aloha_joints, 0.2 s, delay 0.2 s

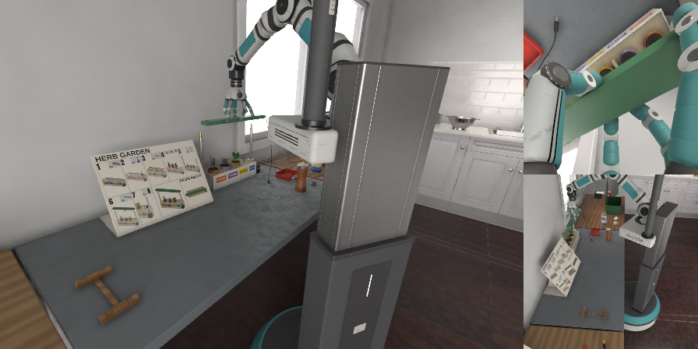R joints -16 43 78 0 60 -14, 674 175 353, 0 0 -100, 87 49 0, 43, tips 0 -29 146, 92 -32 143, 17 24 146, -17 24 146, -92 -32 143. Torso joints 877. Base. Camera -609 538 547, 87 -35 -35, -36 -93 4
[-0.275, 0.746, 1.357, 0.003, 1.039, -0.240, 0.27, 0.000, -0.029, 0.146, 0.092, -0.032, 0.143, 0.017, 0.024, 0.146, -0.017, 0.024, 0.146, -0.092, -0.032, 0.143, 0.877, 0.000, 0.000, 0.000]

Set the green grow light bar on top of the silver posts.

[-0.284, 0.986, 0.973, -0.002, 1.175, -0.255, 0.18, 0.000, -0.003, 0.132, 0.089, -0.029, 0.145, 0.011, 0.002, 0.136, -0.011, 0.000, 0.134, -0.090, -0.029, 0.145, 0.877, 0.000, 0.000, 0.000]
